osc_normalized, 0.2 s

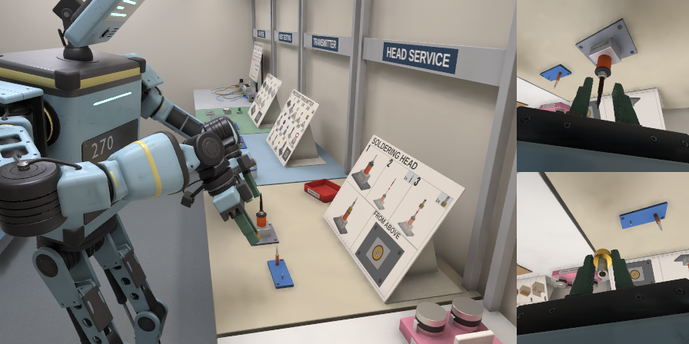R 541 -210 167, 47 4 -88, -28 95 -11, 25. L 459 85 121, 50 -18 -85, 35 94 0, 30. Base. Camera 741 -915 592, -24 90 -36, 97 24 -3

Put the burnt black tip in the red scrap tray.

[0.000, 0.000, 0.000, 0.000, 0.000, 0.000, 0.75, 0.074, -0.025, -0.043, 0.000, 0.000, 0.000, 0.56, 0.000, 0.000, 0.000]
